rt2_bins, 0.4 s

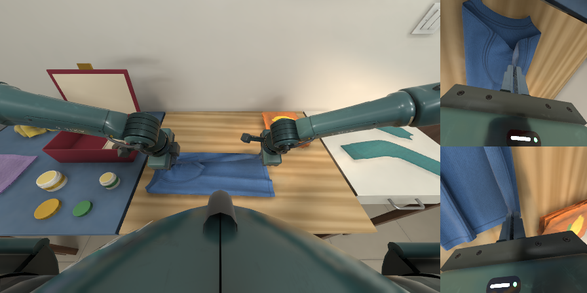R 450 -160 843, 38 -1 -92, 92 -1 38, 4. L 406 163 882, 33 0 -94, 94 0 33, 5. Base. Head 0 49. Camera 107 0 1288, 66 0 -75, 0 -100 0

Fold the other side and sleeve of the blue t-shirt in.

0 124 128 121 128 118 128 255 119 128 105 128 120 128 241 128 128 128 128 128
